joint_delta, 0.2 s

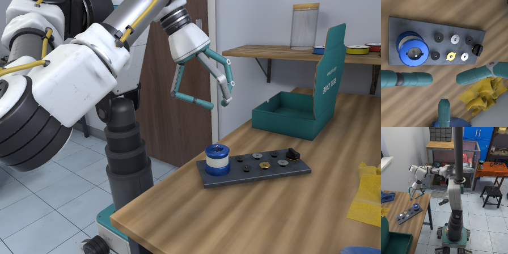R joints 69 38 -49 136 -113 106 -125, 433 -40 161, 39 22 -89, 81 38 45, 33, tips 0 -23 168, 20 11 168, -20 11 168. Torso joints 262. Camera 727 -548 379, -57 72 -39, 80 59 -6

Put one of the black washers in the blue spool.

R521488458488498497500501t500500500i500500499m500500499
